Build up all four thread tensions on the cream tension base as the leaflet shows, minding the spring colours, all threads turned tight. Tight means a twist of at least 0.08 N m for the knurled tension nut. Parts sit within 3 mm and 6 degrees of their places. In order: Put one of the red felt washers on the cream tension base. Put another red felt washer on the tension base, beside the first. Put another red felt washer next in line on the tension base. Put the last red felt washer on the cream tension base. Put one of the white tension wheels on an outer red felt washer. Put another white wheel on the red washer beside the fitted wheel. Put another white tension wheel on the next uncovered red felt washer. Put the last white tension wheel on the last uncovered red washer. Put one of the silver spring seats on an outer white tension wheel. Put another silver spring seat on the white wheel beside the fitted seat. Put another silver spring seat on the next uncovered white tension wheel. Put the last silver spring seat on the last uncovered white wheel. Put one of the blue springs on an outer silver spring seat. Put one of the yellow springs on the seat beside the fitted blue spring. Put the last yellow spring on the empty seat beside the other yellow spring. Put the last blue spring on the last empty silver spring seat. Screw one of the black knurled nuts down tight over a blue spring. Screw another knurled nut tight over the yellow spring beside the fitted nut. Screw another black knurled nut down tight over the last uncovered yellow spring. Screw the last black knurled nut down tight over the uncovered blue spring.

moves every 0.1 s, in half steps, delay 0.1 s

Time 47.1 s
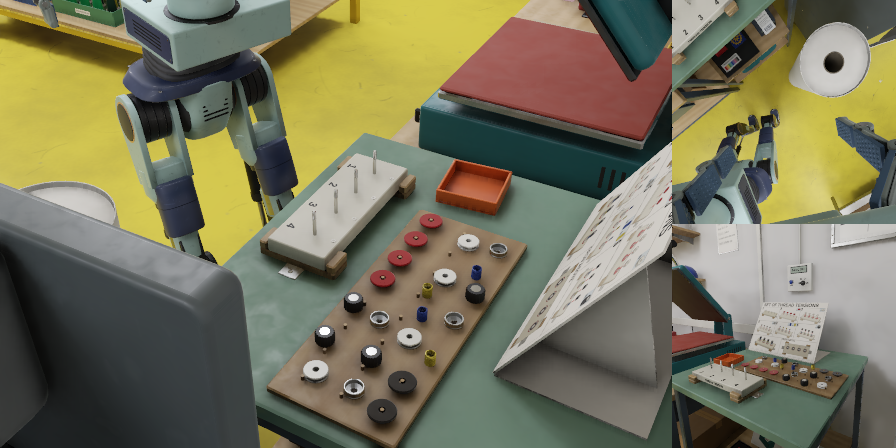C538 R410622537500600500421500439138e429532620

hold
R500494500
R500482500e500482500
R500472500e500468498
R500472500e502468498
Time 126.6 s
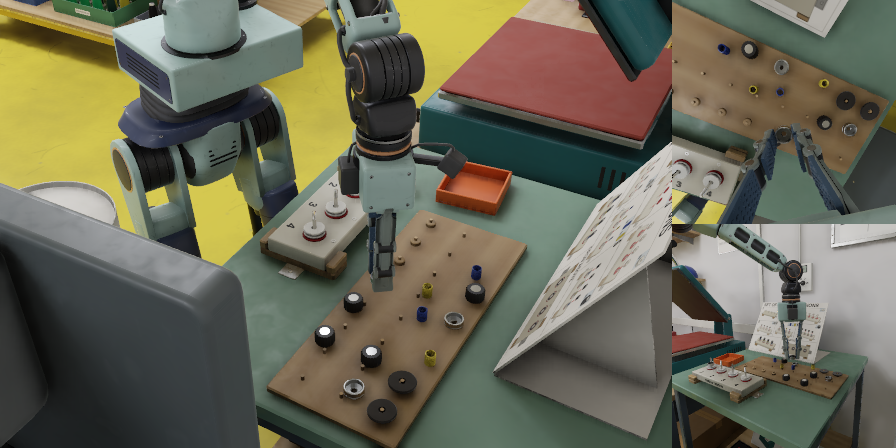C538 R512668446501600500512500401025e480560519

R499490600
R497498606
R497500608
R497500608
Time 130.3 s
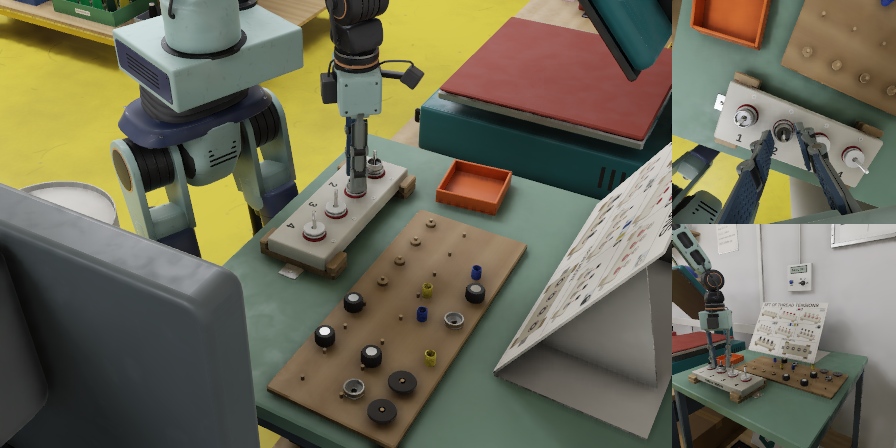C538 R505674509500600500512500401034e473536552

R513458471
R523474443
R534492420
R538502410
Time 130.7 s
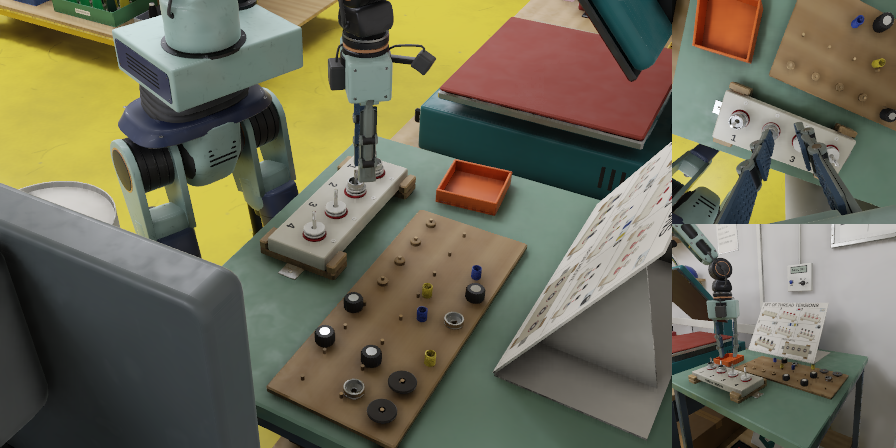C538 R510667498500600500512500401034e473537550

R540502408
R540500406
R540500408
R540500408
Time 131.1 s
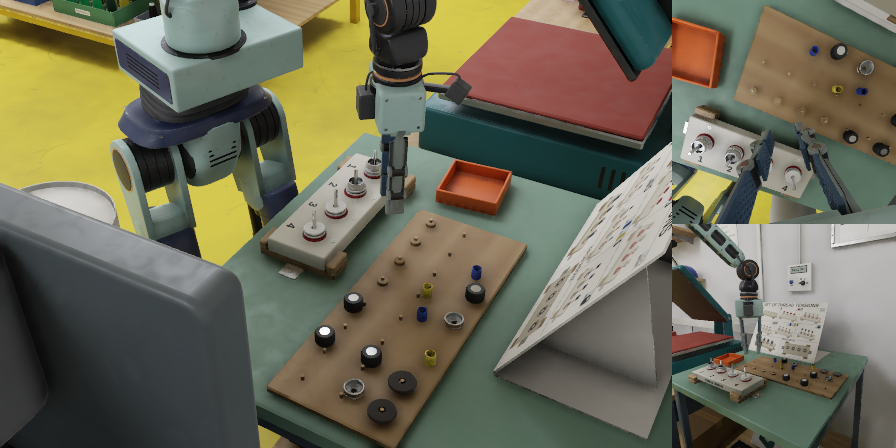C538 R519667481500600501512501401034e479544541

R540502408
R540502408
R540502406e530570447
R538508410
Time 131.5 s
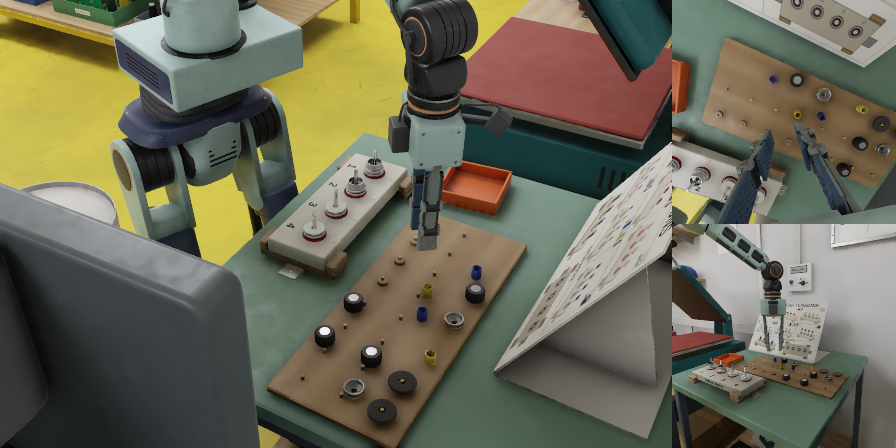C538 R528667461500600501512501401034e486557528

R538516414
R529530433
R520542453
R511544475
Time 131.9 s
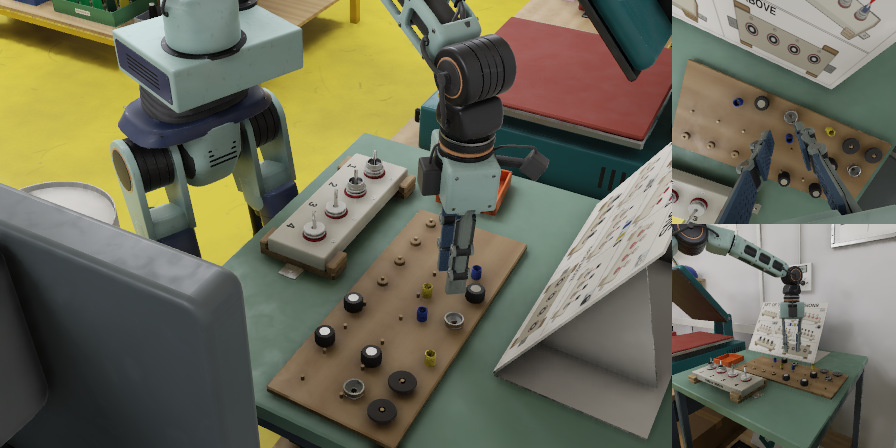C538 R535672445499600501512501401034e491575516

R506538490
R504520498
hold
hold
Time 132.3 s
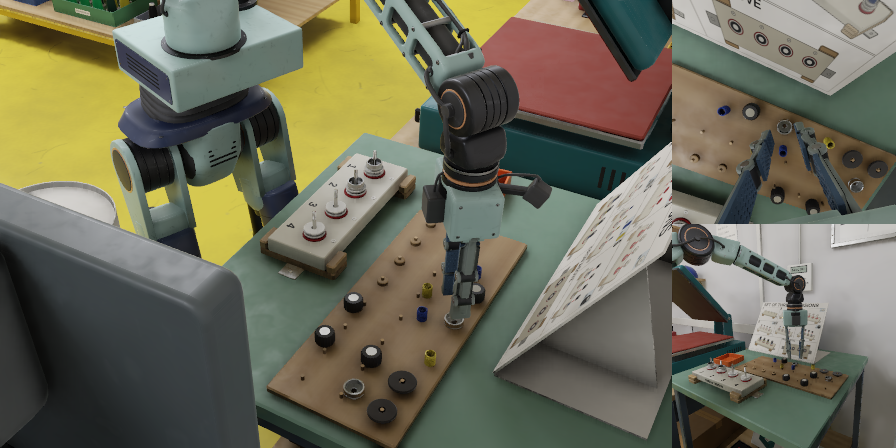C538 R537679442500600501512501401034e492582513

hold
R500510500
R500522498
R500528498
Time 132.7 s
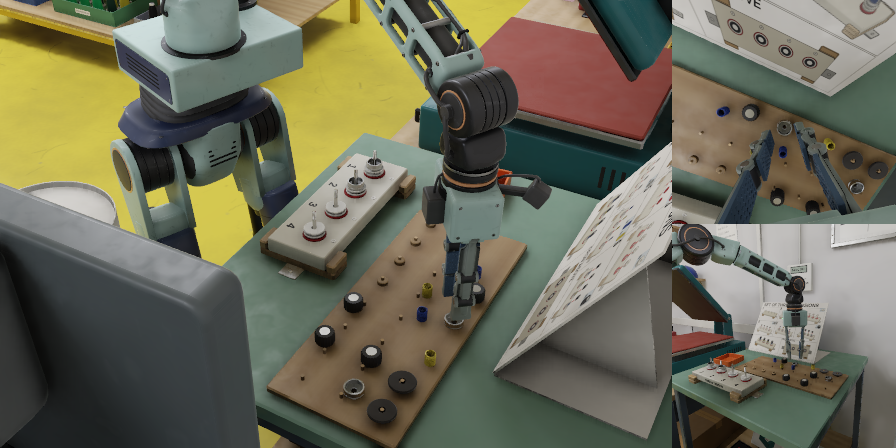C538 R537680442500600500512500401034e492582513

R502524498
R500522500
R500520500
R500512500
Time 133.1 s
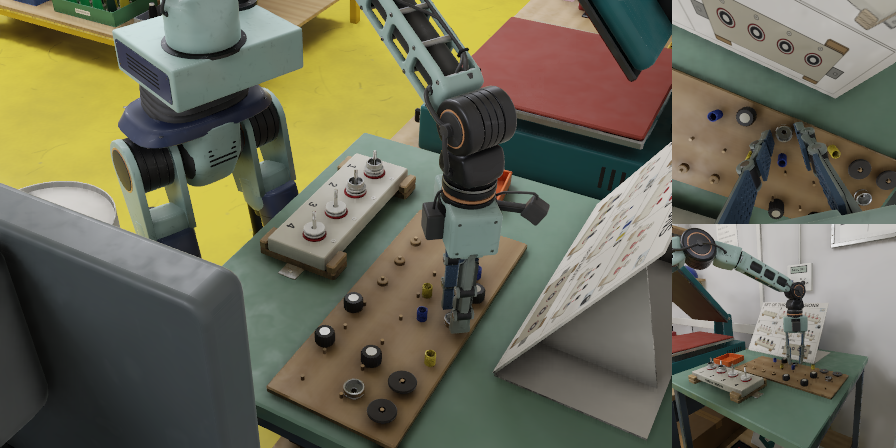C538 R537686442500600500512500401034e493586512

hold
hold
R500500500500500500485
hold
hold
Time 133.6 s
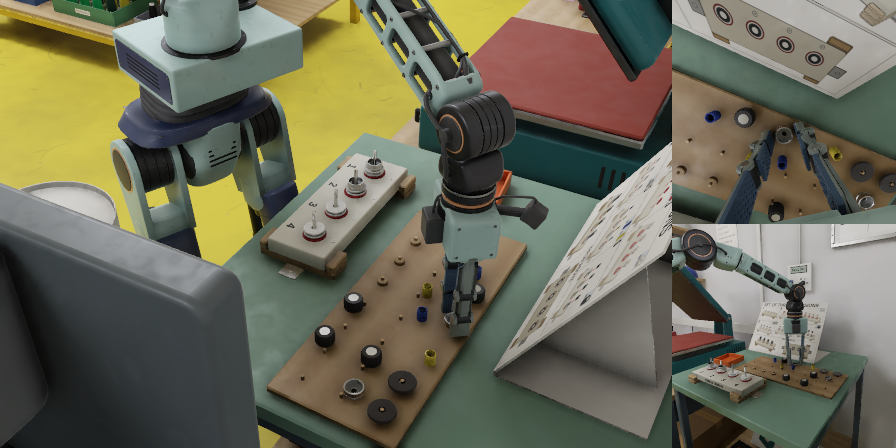C538 R537686442500600500512500401034e493586512

hold
hold
R500500500500500500493
R500500500500500500504
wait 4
R500480500
R500458500
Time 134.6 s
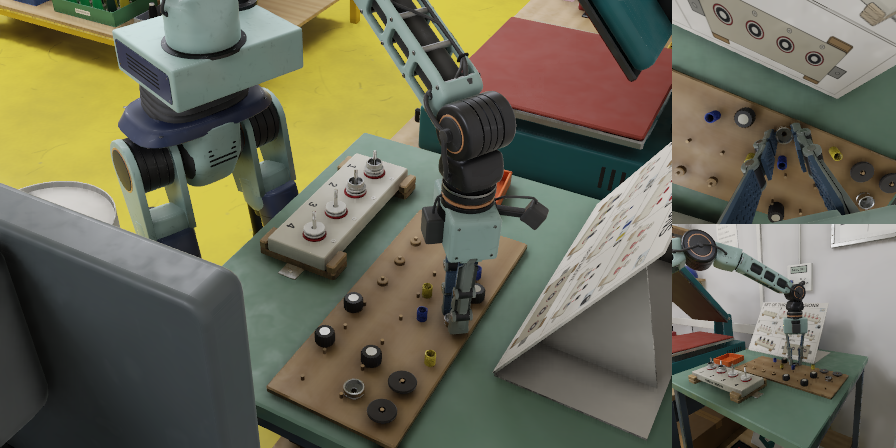C538 R537686442500600500512500401025e493586512

R498428502
R494414508
R483416527
R468442550500500502500
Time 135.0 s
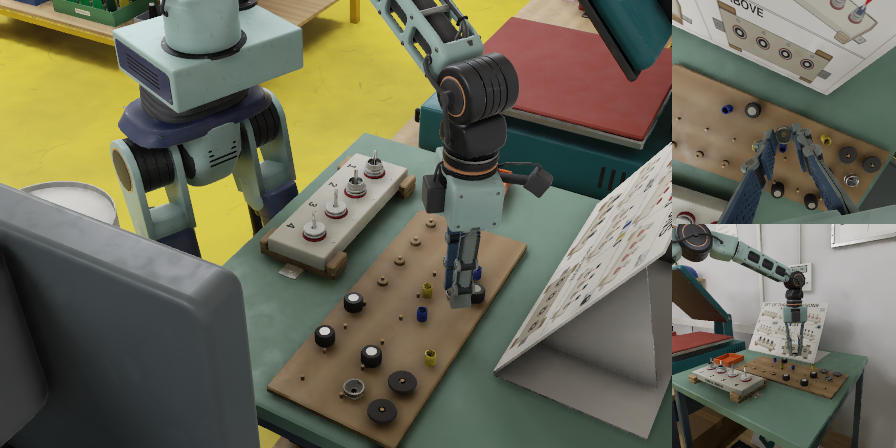C538 R536672443501600500512500401025e491578514

R455468570
R448488584e477414561
R444498589e475424561
R442500591e471430559
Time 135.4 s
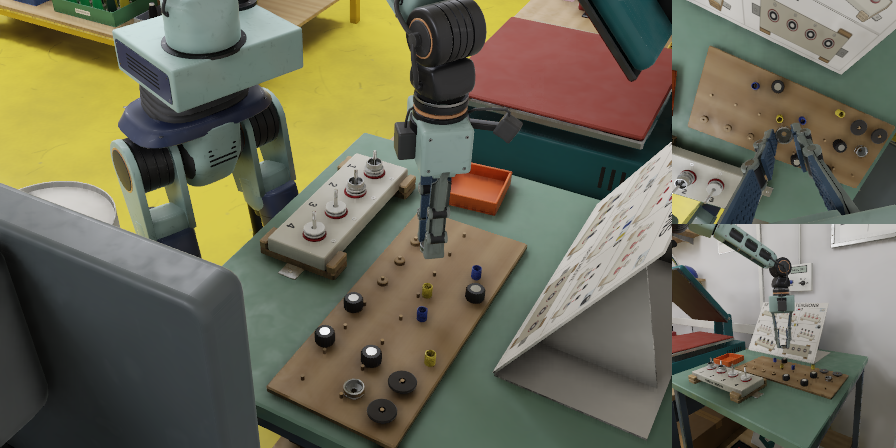C538 R525664459501600499512499401025e484554530

R444500591
R444500591
R444500589
R444500587
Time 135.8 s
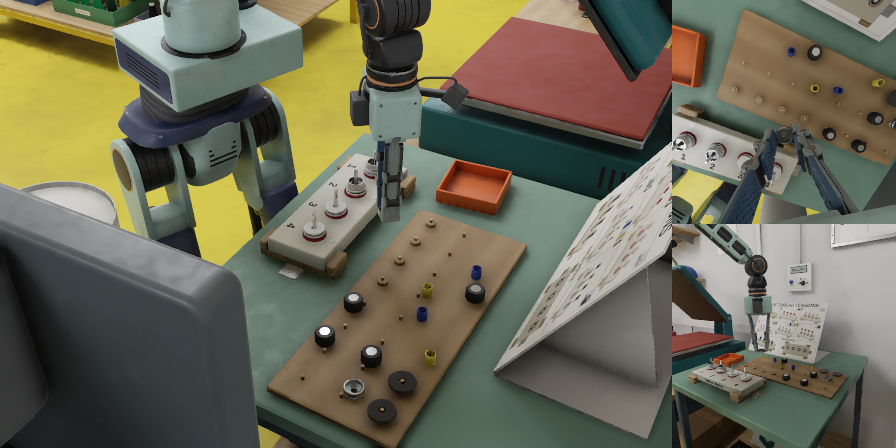C538 R512664479500600499512499401025e475541542

R448500580
R455500570
R472500545
R487500523
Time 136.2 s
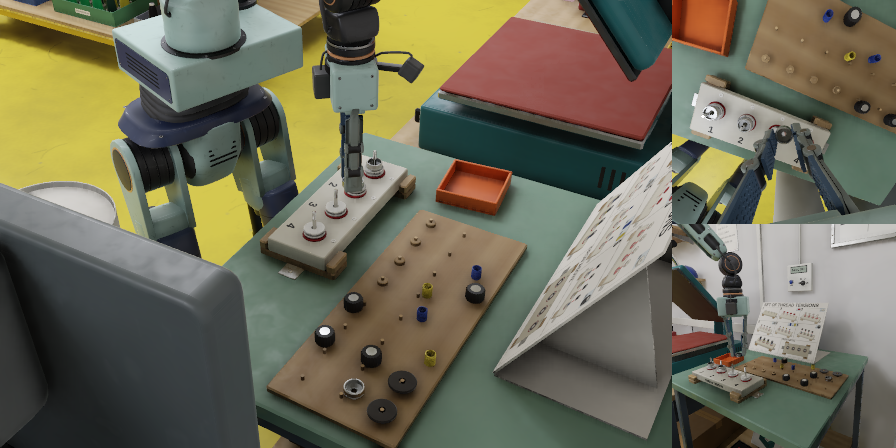C538 R502664493500600499512499401025e469535549

R494502508
hold
R500500500
hold
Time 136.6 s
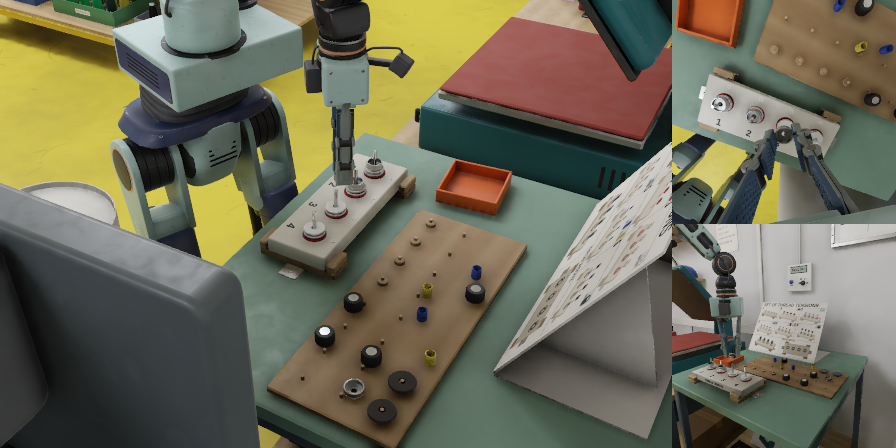C538 R500665497500600500512500401025e467534551

R500500500
R492506500
R484514499
R486518499
R494518500
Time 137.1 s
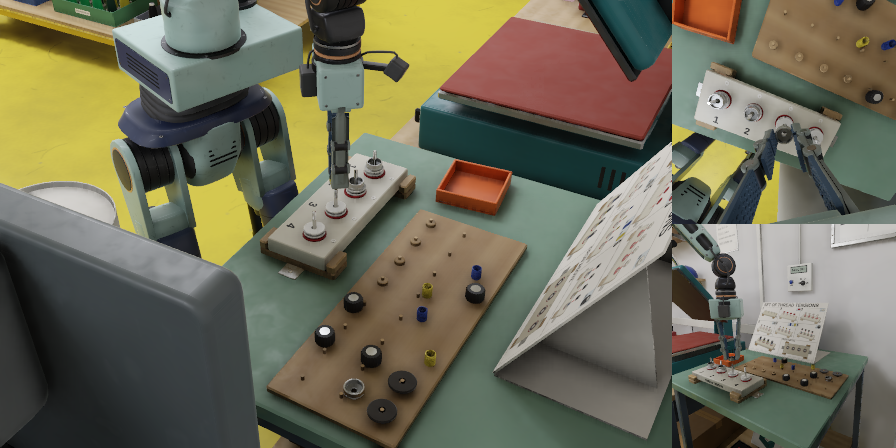C538 R498667496500600500512500401025e467535550

R498518500
R500518500
R500524500
R500530500
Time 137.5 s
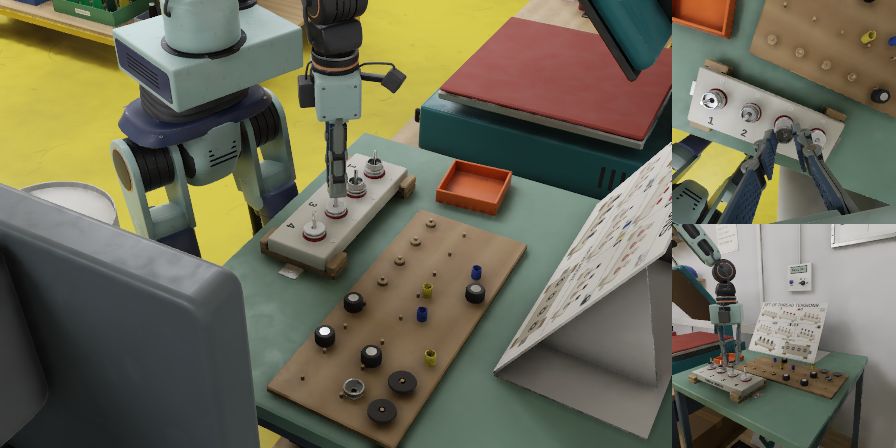C538 R498672496500600500512500401025e469536547

R500530500
R500526500
R500516500
hold
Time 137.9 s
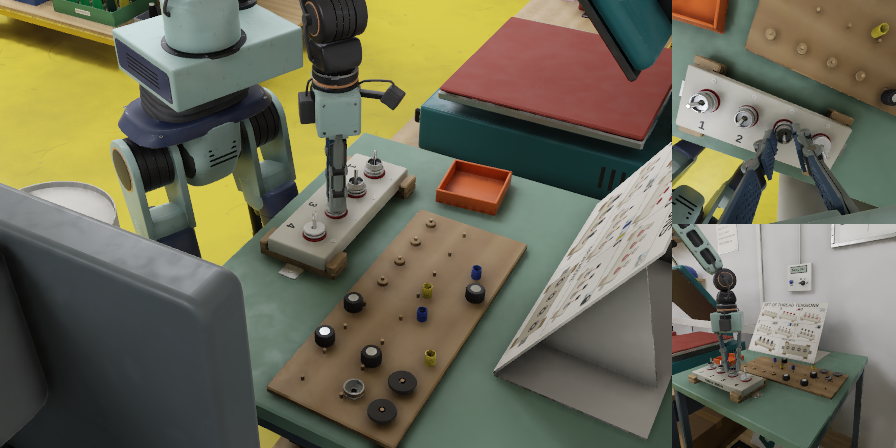C538 R497677496500600500512500401025e471538545

hold
R500500500500500500510
R500500500500500500509
hold
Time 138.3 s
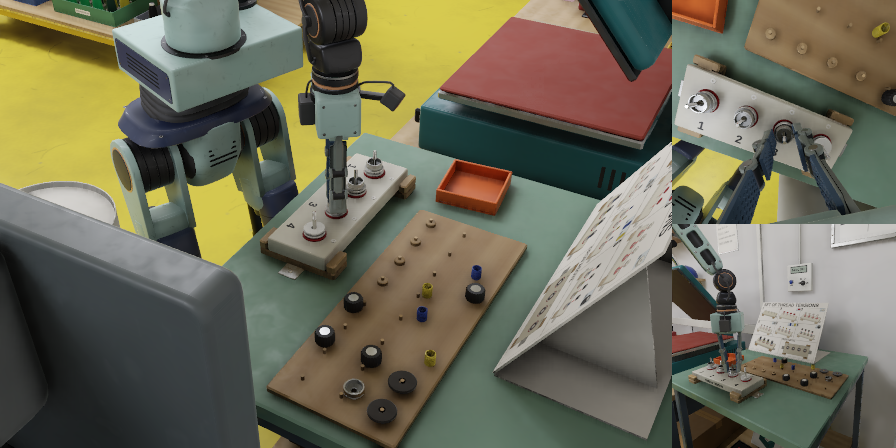C538 R497677496500600500512500401033e472538544

hold
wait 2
R500478500
R502456496
R501452480500500498500
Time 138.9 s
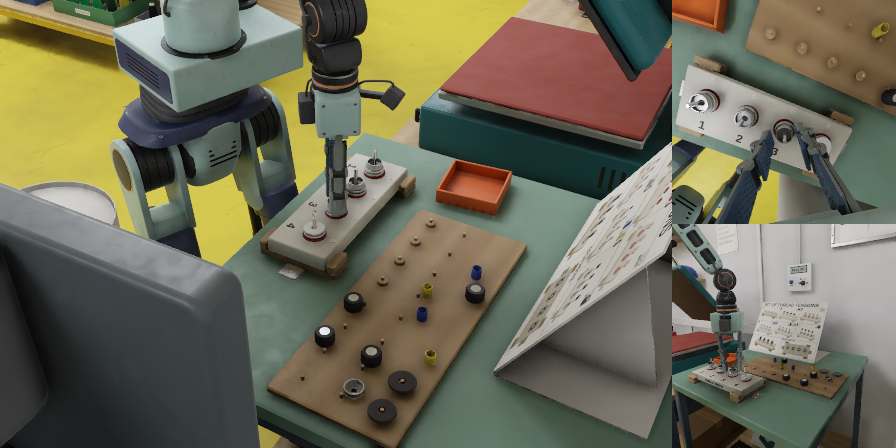C538 R498675496500600500512500401034e471538545

R500464456500502498500
R501482426500504498500e511516471
R502496402500506498500
R503502392500506496500
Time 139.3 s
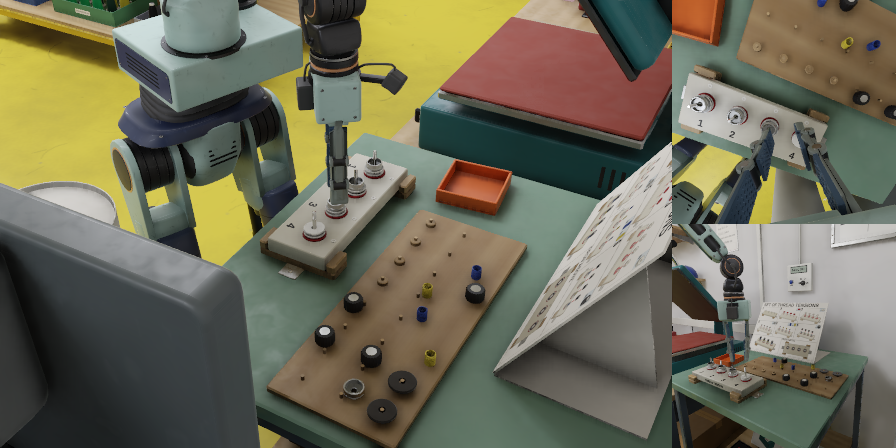C538 R498667487501600500510499401034e469537545

R501502390500506496500
R501500392500506494500
R503500392500506494500
R503500392498506496500
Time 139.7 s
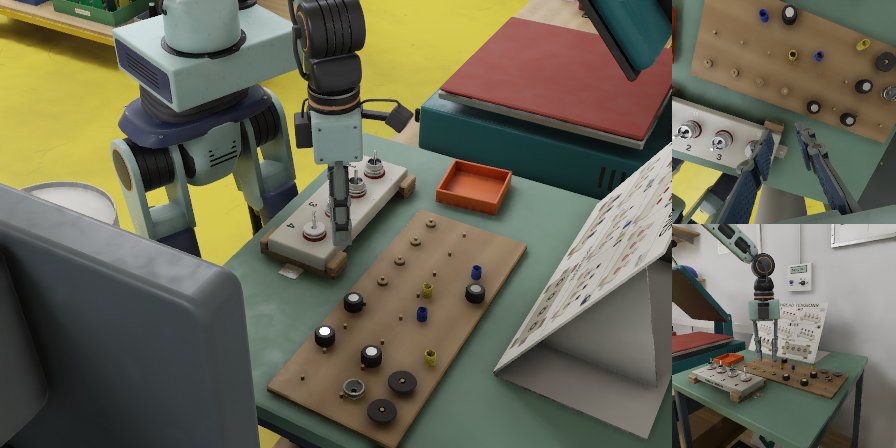C538 R499667460505600501505501400034e472550526

R501500392498506496500
R503500390498506494500
R503504392498506494500
R503508392498506496500
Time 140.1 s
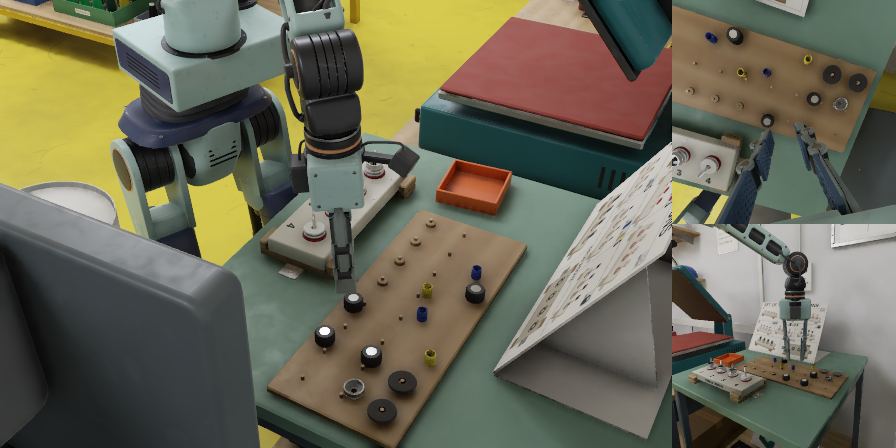C538 R500667439507600501501501400034e473561515

R503512394498506496500
R502526418498506494500
R501540444496506494500
R503544470496504496500
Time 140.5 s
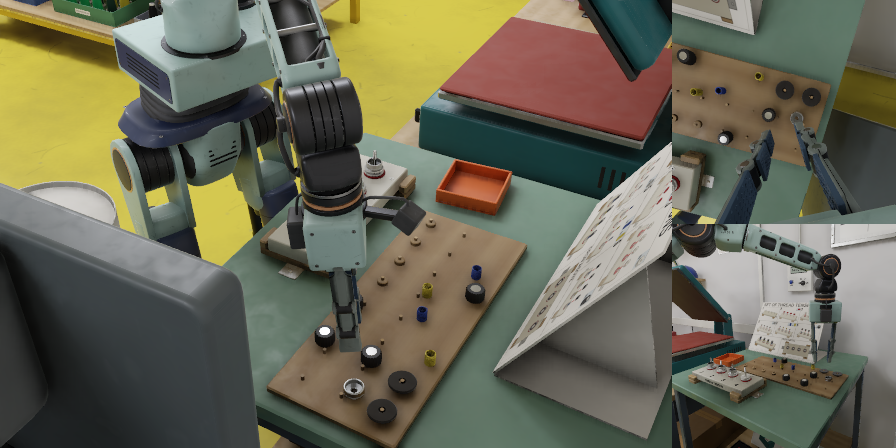C538 R501670418510599501497501400034e471583500

R503542486
R502526494498502498500
hold
hold
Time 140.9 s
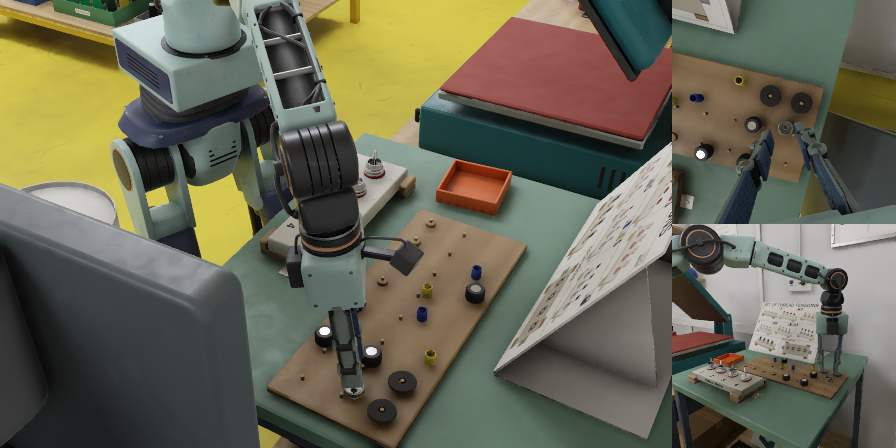C538 R502679413512599500495500400034e470592496

hold
R500510498
R502520498
R502526500
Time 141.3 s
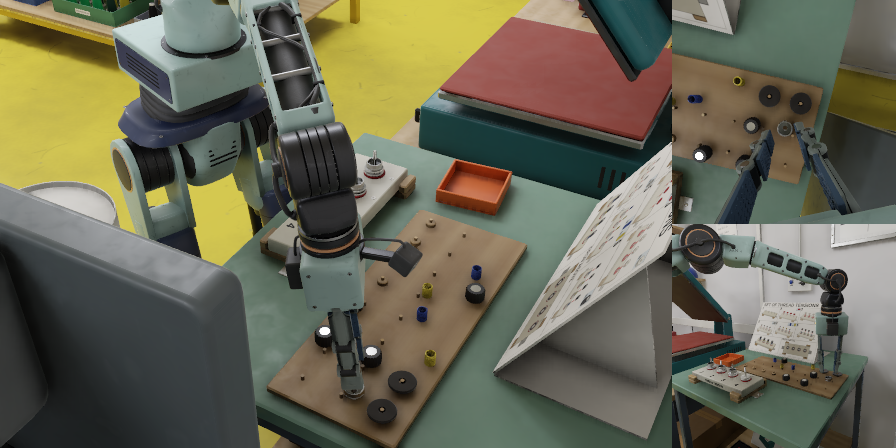C538 R502679413512599499494500400034e470592496

R500524500
R500522500
R500520498
R500514500
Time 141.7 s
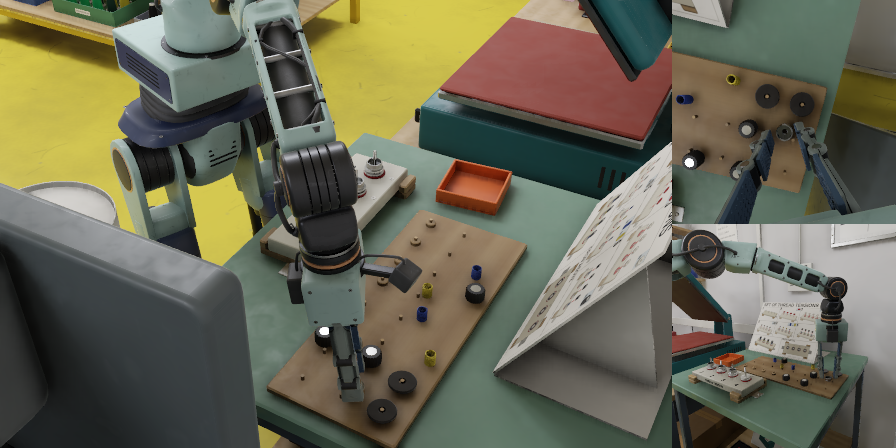C538 R502685413512599499494500400034e470595496

hold
hold
hold
R500500500500500500485
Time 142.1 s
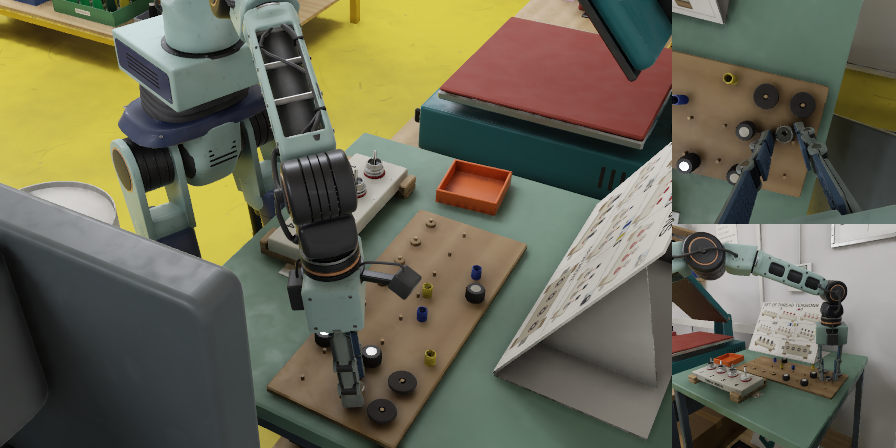C538 R502686413512599499494500400034e470596496

hold
hold
hold
hold
